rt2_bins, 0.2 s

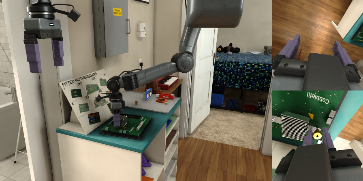R 416 -37 842, 0 0 -100, -39 92 0, 28. L 450 419 1219, 0 0 -100, 0 -100 0, 94. Base. Camera 65 946 1321, 23 -93 -28, -97 -24 0

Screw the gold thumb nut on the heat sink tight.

0 128 127 128 129 127 196 180 128 128 128 128 128 128 0 128 128 128
